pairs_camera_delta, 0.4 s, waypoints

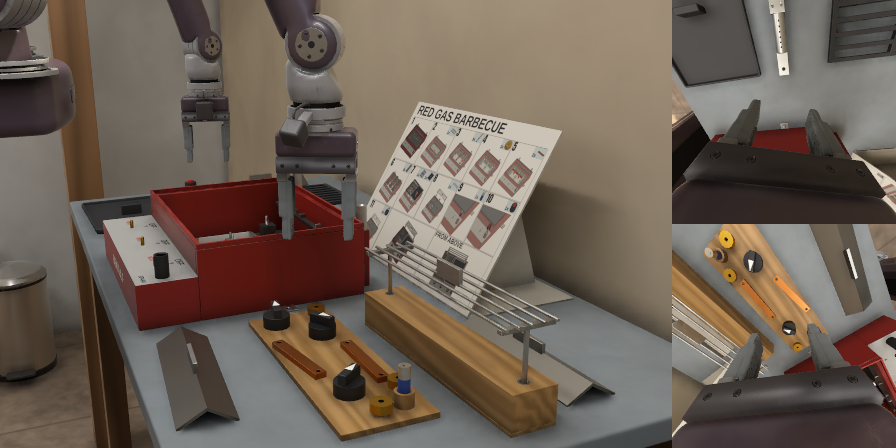R -22 5 957, 1 96 27, -100 -2 8, 64. L -266 -143 1608, 1 97 25, 100 -4 9, 64. Base. Camera 439, -2 -96 -27

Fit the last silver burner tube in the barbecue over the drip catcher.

R: rotation rx=+0.0 ry=-0.8 rz=-0.2 | L: position x=-34 y=+10 z=+96 rotation rx=+0.2 ry=-14.4 rz=-3.9 | base forward=+0 left=+0 turn_left=+0.0
